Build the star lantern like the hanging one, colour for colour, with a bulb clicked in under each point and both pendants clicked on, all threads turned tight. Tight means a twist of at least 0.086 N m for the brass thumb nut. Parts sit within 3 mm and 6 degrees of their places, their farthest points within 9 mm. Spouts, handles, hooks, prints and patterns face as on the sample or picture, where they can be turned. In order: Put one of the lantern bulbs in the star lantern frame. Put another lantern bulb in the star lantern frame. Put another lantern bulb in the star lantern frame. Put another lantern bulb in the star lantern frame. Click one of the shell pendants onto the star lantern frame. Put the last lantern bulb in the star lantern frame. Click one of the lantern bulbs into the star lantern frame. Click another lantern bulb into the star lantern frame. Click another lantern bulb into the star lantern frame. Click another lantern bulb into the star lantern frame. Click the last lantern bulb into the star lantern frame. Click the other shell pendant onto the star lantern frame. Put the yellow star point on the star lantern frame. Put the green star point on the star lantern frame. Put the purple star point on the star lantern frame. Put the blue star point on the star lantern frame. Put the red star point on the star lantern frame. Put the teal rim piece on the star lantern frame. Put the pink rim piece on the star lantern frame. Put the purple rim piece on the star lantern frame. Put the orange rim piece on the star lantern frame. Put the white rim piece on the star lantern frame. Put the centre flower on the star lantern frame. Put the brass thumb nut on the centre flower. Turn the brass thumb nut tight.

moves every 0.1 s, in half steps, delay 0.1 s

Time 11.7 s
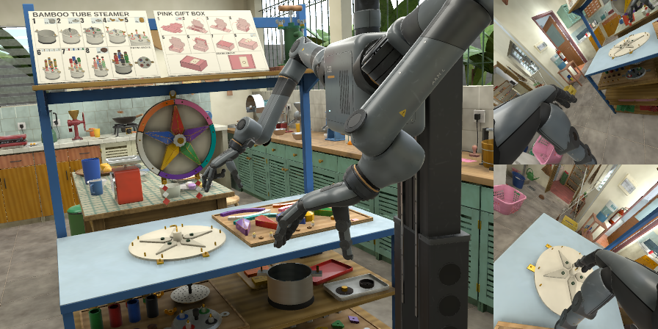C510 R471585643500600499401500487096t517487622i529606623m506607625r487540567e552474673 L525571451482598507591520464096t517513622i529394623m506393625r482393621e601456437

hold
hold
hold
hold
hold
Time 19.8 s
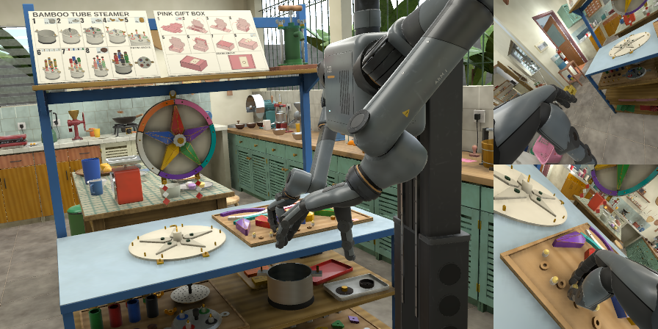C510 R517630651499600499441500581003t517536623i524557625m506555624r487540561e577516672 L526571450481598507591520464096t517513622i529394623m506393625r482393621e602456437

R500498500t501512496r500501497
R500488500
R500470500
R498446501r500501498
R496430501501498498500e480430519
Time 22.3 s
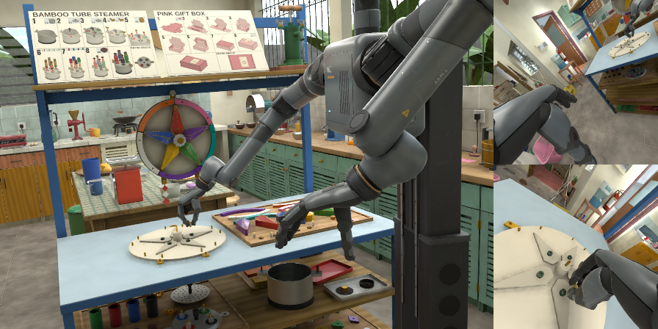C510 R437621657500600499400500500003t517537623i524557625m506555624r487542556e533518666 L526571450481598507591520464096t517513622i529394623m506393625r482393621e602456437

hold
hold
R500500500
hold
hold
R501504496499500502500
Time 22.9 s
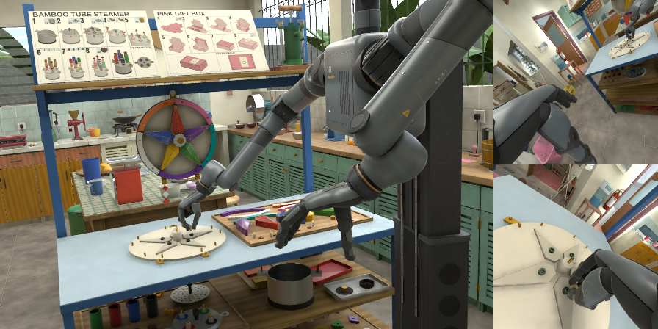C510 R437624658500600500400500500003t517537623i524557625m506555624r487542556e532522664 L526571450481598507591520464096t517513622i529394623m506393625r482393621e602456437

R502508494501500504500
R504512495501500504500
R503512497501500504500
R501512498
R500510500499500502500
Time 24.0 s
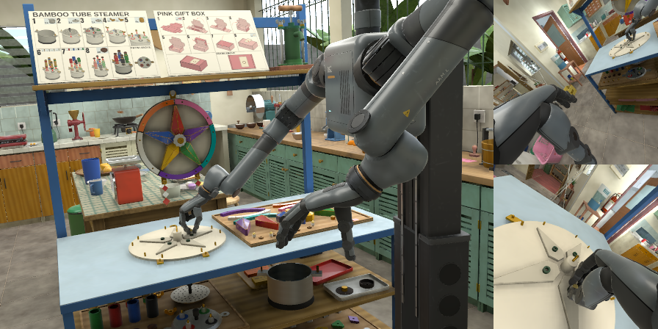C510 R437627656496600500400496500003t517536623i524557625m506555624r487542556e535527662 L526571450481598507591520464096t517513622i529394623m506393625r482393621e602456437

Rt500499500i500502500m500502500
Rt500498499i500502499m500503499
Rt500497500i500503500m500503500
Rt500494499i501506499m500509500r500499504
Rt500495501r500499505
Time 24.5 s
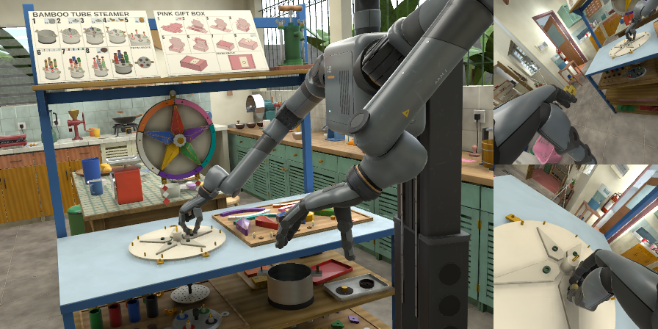C510 R437627656496600500400496500009t517533623i525560625m506558624r487542556e535528662 L526571450481598507591520464096t517513622i529394623m506393625r482393621e602456437

Rt500497500i500503500m500505500r500499505
Rr500499506
Rr500499505
hold
R500492500r500500502
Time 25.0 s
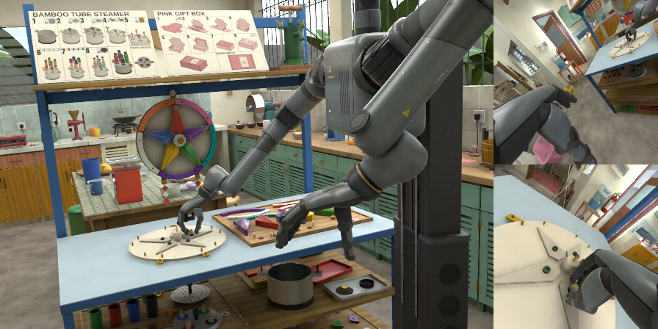C510 R437627656496600500400496500019t517529623i525565625m506565624r487540565e535528662 L526571450481598507591520464096t517513622i529394623m506393625r482393621e602456437

R500480500
R504462499
R509442497e510446530
R528436496500502500500
R555448491501504498500
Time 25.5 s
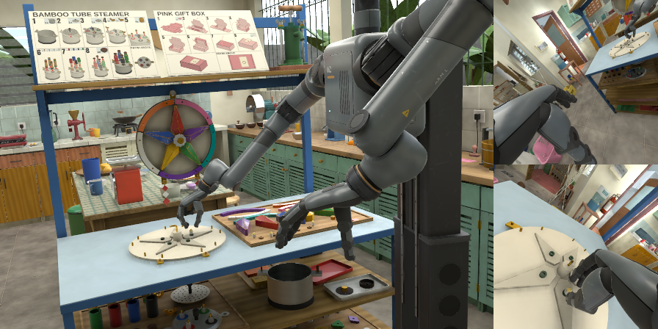C510 R438619656496600500400496500019t517529623i525565625m506565624r487540566e537521666 L526571450481598507591520464096t517513622i529394623m506393625r482393621e602456437

R577468486499504498500
R591486481499504498500
R600498480499506498500
R602502480
R603502483501506498500
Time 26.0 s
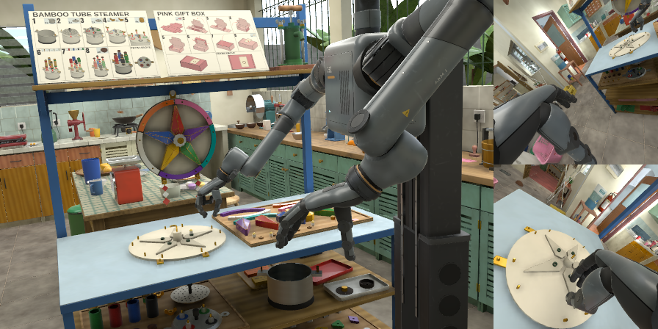C510 R459611652497600500400497505019t517529623i525565625m506565624r487540566e553511674 L526571450481598507591520464096t517513622i529394623m506393625r482393621e602456437

R602502480501506498500
R602502480499506498500
R603502483499506498500
R603504483499506498500e572482496
R603504483499506498500e574486491
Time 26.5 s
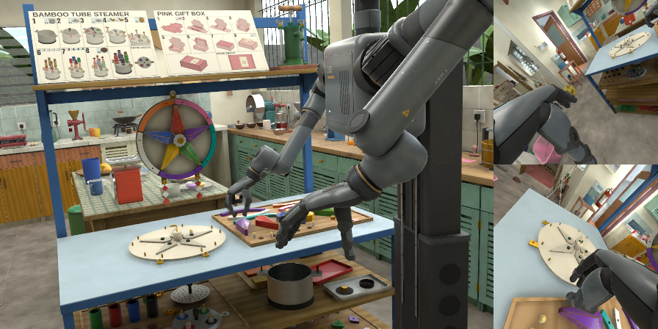C510 R486611647499600500401499510019t517529623i525565625m506565624r487540566e573506676 L526571450481598507591520464096t517513622i529394623m506393625r482393621e602456437

R594514484501506498500e569500485
R579534486e565522480
R555550491498504499500e549540477
R530558497e530550478
R511550497e514546481
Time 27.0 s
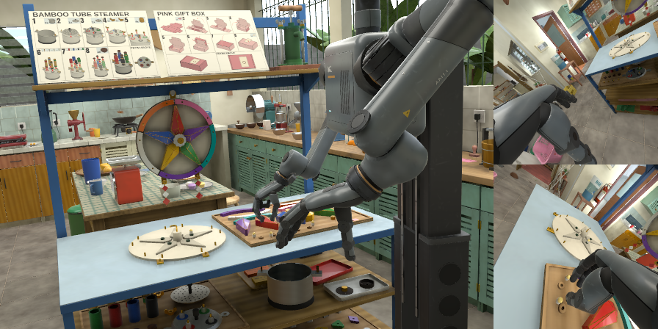C510 R509617643499600500401500515019t517529623i525565625m506565624r487540566e590509671 L526571450481598507591520464096t517513622i529394623m506393625r482393621e602456437

R502534499
R500520500
hold
hold
hold
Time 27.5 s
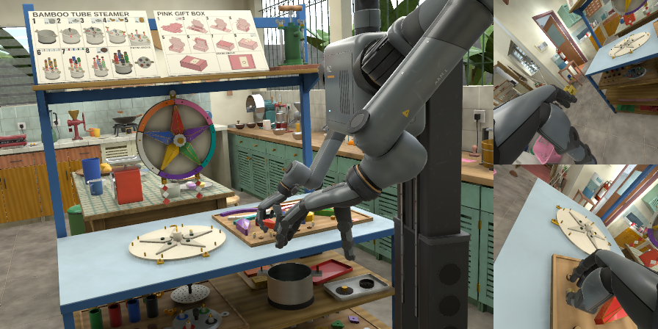C510 R510626643500600499401500515019t517529623i525565625m506565624r487540566e593516668 L526571450481598507591520464096t517513622i529394623m506393625r482393621e602456437

hold
R499510502
R501518504
R501520502
R502518501502500499500
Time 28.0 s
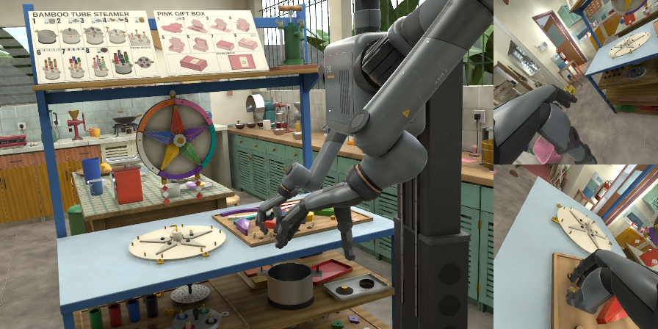C510 R510628643500600499401500515019t517529623i525565625m506565624r487540566e593518667 L526571450481598507591520464096t517513622i529394623m506393625r482393621e602456437

R500510500
R498502501500500500500
R500500500
hold
hold
hold
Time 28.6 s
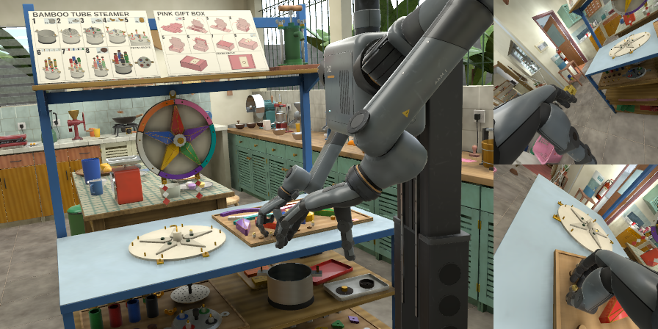C510 R510630643500600500401500515019t517529623i525565625m506565624r487540566e593520667 L526571450481598507591520464096t517513622i529394623m506393625r482393621e602456437

Rt500504501i499495500m500496501
hold
Rt500504500i499494500m500495500
Rt500506500i499494500m500494500
Rt500506500i499494500m500494500
Rt500503500m500495500
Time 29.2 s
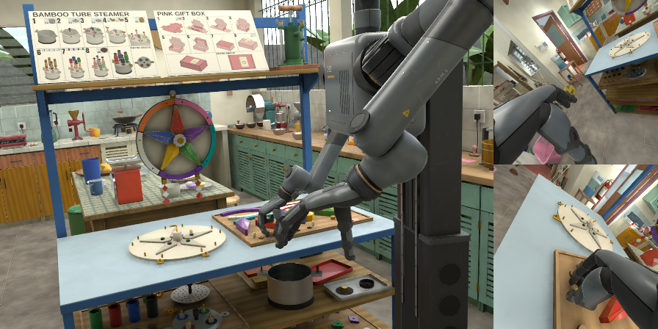C510 R510630643500600500401500515009t517534624i525559625m506559625r487540566e593520667 L526571450481598507591520464096t517513622i529394623m506393625r482393621e602456437

Rt500499499i500499499m500494499
Rt501507497i500495498m500498498
Rt501514496i499494498m500497498r500500497
hold
Rt501512497r500500497
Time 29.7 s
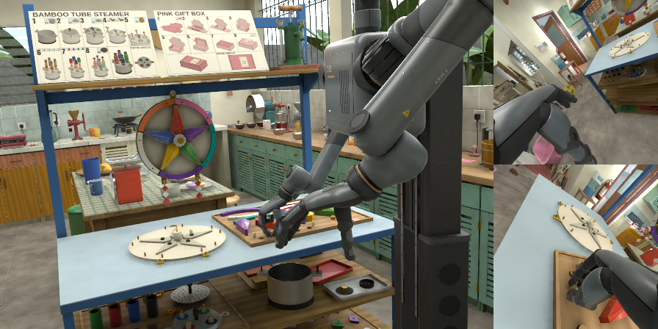C510 R510630643500600500401500515005t517535624i524556625m506555624r487540566e593520667 L526571450481598507591520464096t517513622i529394623m506393625r482393621e602456437

Ri499492497m500496498r500500497
Rm500495498r500500497
hold
Ri499493498r500500497
R500498500
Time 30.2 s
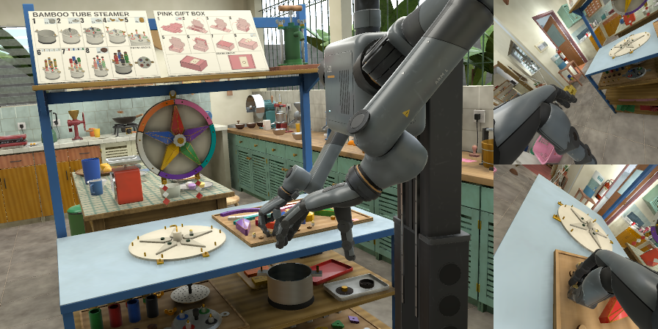C510 R510630643500600500401500515004t516536624i524557625m506556625r487540561e593520667 L526571450481598507591520464096t517513622i529394623m506393625r482393621e602456437

R500492500
R500480500r500501498
R498460501
R498436501
R484428497t502510497r500501499e475434528
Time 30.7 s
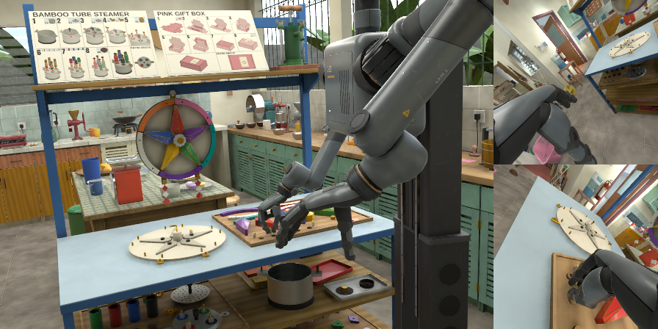C510 R510625644500600500401500515004t516536624i524557626m506556625r487541558e593516668 L526571450481598507591520464096t517513622i529394623m506393625r482393621e602456437

R463434497500502500500e456442529
R437452496t502512496i499492497m500495497r500501499e439468523
R412476495500504500500e426498518
R397492496500504500500e420522509
R394498498500504500500t502513496i499492497e424532502
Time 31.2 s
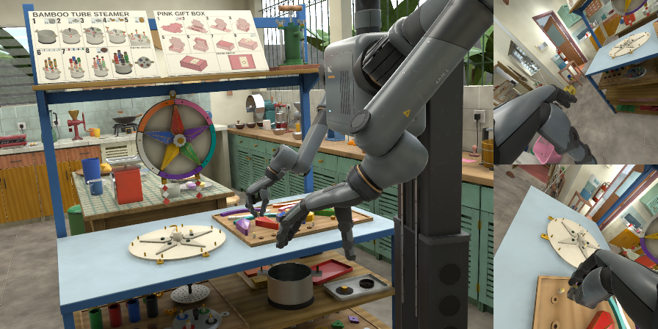C510 R497611643500600500401500517003t517536624i524556625m506555624r486542557e580505675 L526571450481598507591520464096t517513622i529394623m506393625r482393621e602456437

R394498498500504500500t502514496i499491497m500495498e428536497
R397498494500506500500e429540491
R395498494
R393498495502504501500t502514495
R393500495501504502500
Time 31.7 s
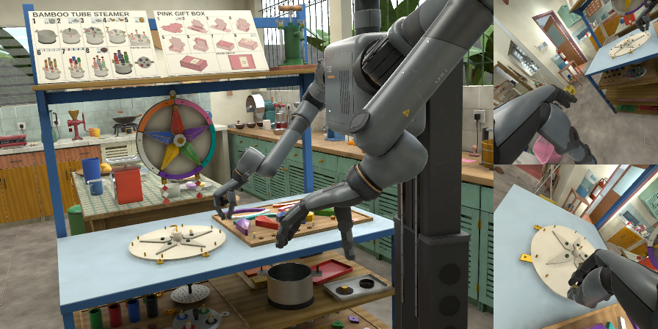C510 R468611642500600500402501521003t517536624i524557626m506556625r486542556e560515674 L526571450481598507591520464096t517513622i529394623m506393625r482393621e602456437

R395500494499504502500
R402506494500506500500
R411520496
R434538497499502502500e449540460
R463552499499502502500e467538463
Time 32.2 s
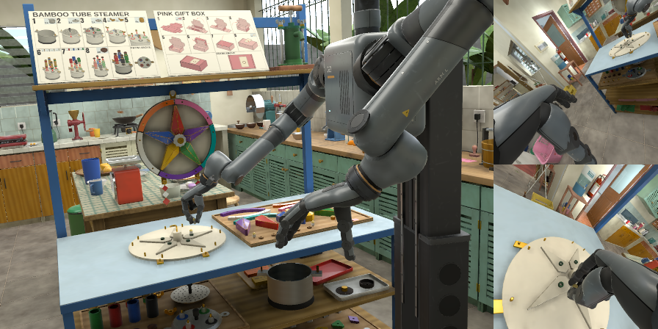C510 R441613640501600500403501525003t517536624i524557626m506556625r486542556e542528665 L526571450481598507591520464096t517513622i529394623m506393625r482393621e602456437

R485550500e486534471
R498536499e495524482
R502518501
R502506501
hold
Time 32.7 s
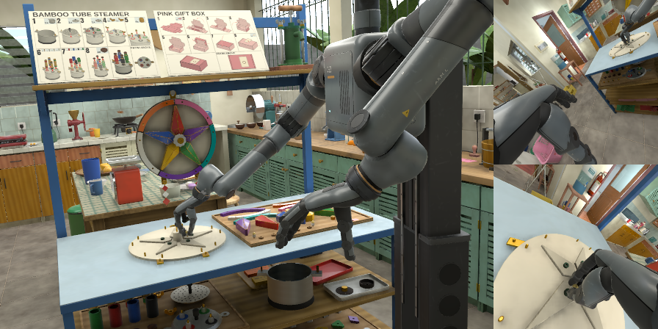C510 R436623640500600500403500526003t517536624i524557626m506556625r486542556e537535658 L526571450481598507591520464096t517513622i529394623m506393625r482393621e602456437

hold
R500504500501500502500
R502508501501500504500
R502512501500500506500
R502514501500500506500
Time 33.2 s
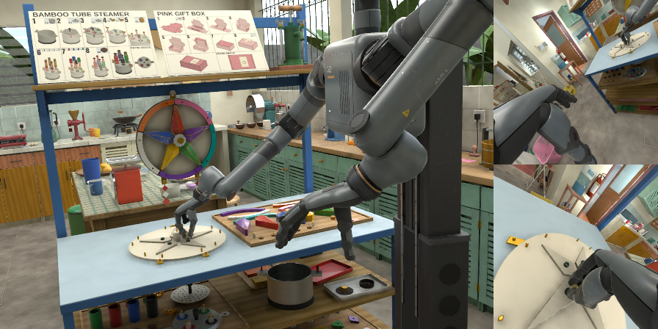C510 R436624640498600500403498526003t517536624i524557626m506556625r486542556e538536658 L526571450481598507591520464096t517513622i529394623m506393625r482393621e602456437

R502514501501500502500
R500510500
hold
hold
hold
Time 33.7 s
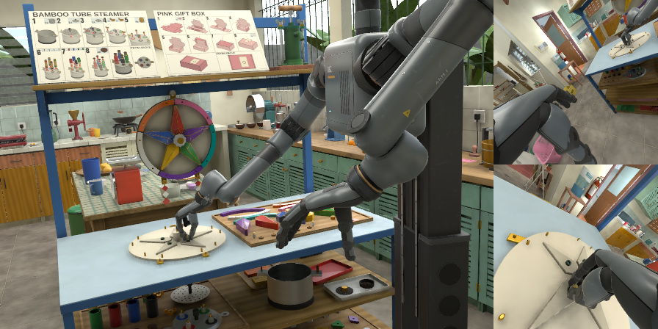C510 R436627640496600501404496526003t517536624i524556625m506555624r486542556e539538656 L526571450481598507591520464096t517513622i529394623m506393625r482393621e602456437

Rt501507498i500495498m500497499
Rt500501500i500499500m500500501
Rt500499500i500501500m500501500
Rt500499500i500502500m500502500
Rt500498500i500502500m500503500
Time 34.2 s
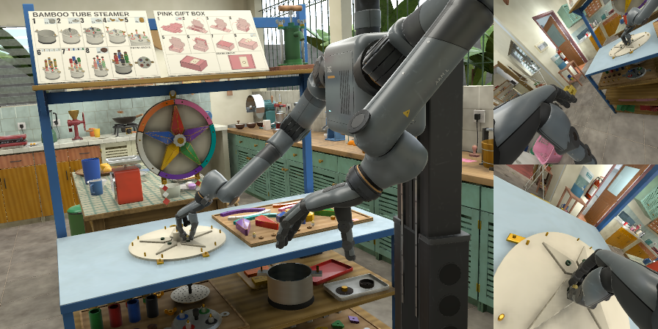C510 R436627640496600501404496526006t517534624i524557626m506556625r486542556e539538656 L526571450481598507591520464096t517513622i529394623m506393625r482393621e602456437

Rt500498500i500503500m500504500
Rt500492499i501509499m500508499r500499504
Rt500494500i501508499m500507500r500498506
Rt500497500i500505499m500505500r500497507
Rm500505501r500499506
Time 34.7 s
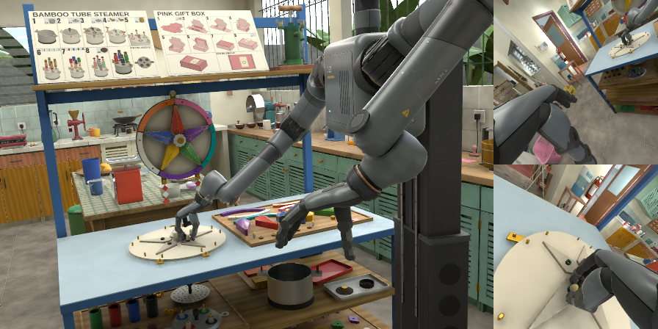C510 R436627640496600501404496526018t517528624i525565625m506561624r487541560e539539656 L526571450481598507591520464096t517513622i529394623m506393625r482393621e602456437

Ri500499500r500500504
Rm500504501r500501503
R498492501m500505501
R498480501r500500501
R501462502m500505501
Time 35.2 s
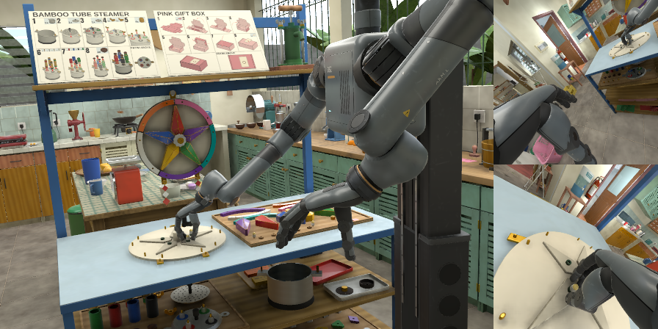C510 R436626640496600501404496526020t517528624i525566625m506564624r487540566e539538656 L526571450481598507591520464096t517513622i529394623m506393625r482393621e602456437

R510440503500502500500m500501501
R526434504500508500500m500498500
R550450509500514500500e535462538
R571470513501520498500
R589488518499526498500
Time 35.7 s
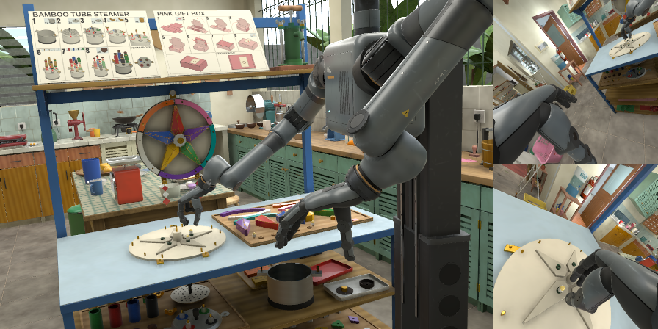C510 R441613641495600501405495531021t517528624i525566625m506566625r487540567e544530664 L526571450481598507591520464096t517513622i529394623m506393625r482393621e602456437

R600498522499528498500
R604502523501530498500
R603502520501530498500e564476517
R604502521499530498500e561472514
R604502521499530498500e561470512
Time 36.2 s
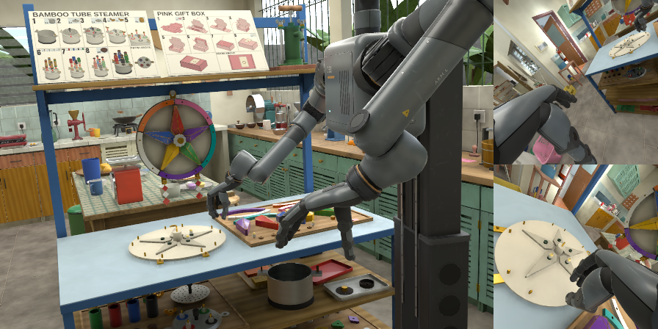C510 R468611647497600501417497555021t517528624i525566625m506566625r487540567e562524671 L526571450481598507591520464096t517513622i529394623m506393625r482393621e602456437

R604502521501530498500e560472508
R603502520501530498500e559470505
R603500520501530498500e557466505
R603500520499528498500
R603502520499528498500
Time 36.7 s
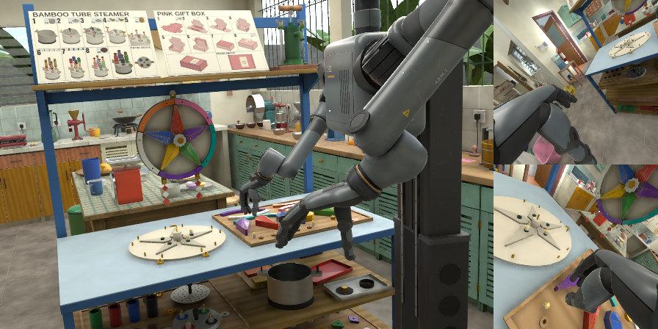C510 R496611652498600501436498576021t517528624i525566625m506566625r487540567e578515673 L526571450481598507591520464096t517513622i529394623m506393625r482393621e602456437

R602502522501530498500
R598502521500528500500e555468491
R587512518500524500500e545478490
R569530514500520500500e536502486
R545546509501514498500
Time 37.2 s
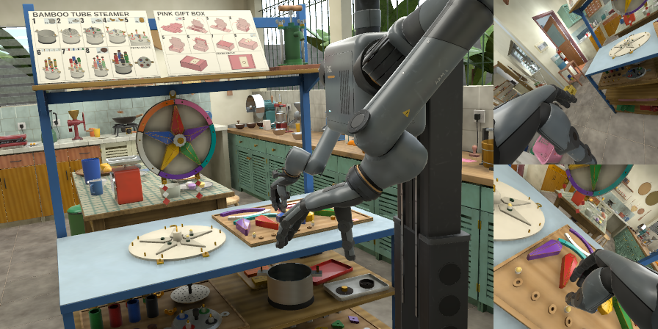C510 R523612658499600500457500590021t517528624i525566625m506566625r487540567e594507671 L526571450481598507591520464096t517513622i529394623m506393625r482393621e602456437

R524556505499508498500
R510552501
R502536501500500500500
R500518500
R500506500
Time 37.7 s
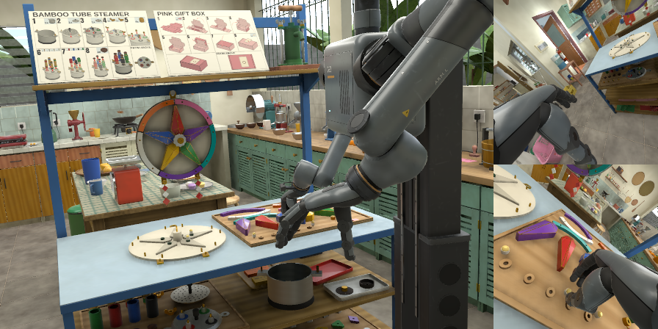C510 R529625659500600500464500593021t517528624i525566625m506566625r487540567e597516667 L526571450481598507591520464096t517513622i529394623m506393625r482393621e602456437

hold
hold
R500510500
R500520500498502499500
R500522500e495514496
